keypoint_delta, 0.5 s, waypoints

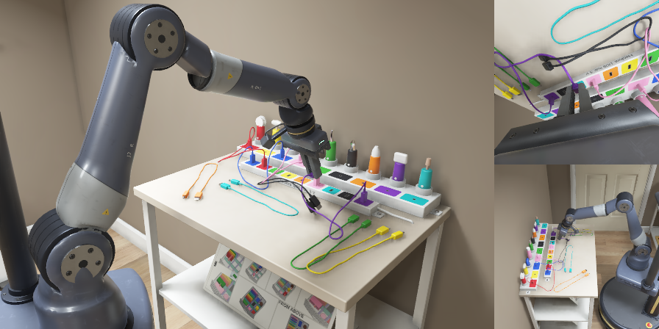R 159 393 933, 31 92 23, -59 0 80, 11. Base. Camera 481, 0 37 93, 100 0 0

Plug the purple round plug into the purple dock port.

R536464522433518453465518443 B500500500
